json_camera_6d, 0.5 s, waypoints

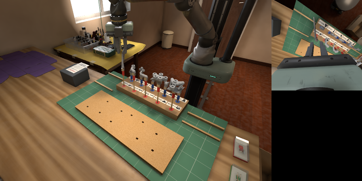R -64 -186 663, 3 77 64, 100 1 -6, 21. Base. Camera 491, 0 -79 -61
{"arm": {"position": [-0.064, -0.186, 0.663], "rotation": [0.055, -0.636, 0.770, 0.998, 0.010, -0.063], "gripper": 0.021}, "base": [0.000, 0.000, 0.000]}

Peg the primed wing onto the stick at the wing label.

{"arm": {"position": [-0.065, -0.146, 0.695], "rotation": [0.044, -0.638, 0.769, 0.999, 0.004, -0.054], "gripper": 0.021}, "base": [0.000, 0.000, 0.000]}
